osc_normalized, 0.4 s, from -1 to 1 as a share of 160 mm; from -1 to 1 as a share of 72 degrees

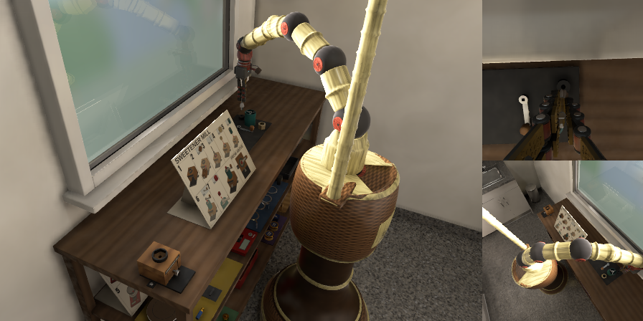R 730 -287 959, 1 1 -100, 23 -97 -1, 6. Base. Camera -338 1153 1823, 48 -66 -58, -79 -61 4

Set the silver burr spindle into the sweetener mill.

[-0.347, 0.315, 0.266, -0.003, 0.002, -0.001, 0.99, 0.000, 0.000, 0.000]
